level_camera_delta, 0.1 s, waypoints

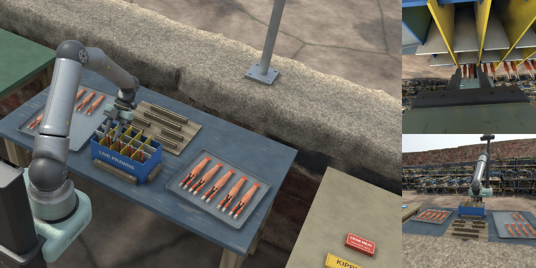R -234 1244 1319, -29 77 -56, 90 1 -44, 36. Base. Camera 1401, 7 67 74, 99 -11 0

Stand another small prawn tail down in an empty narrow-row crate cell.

R500460520500501500500 B500500500
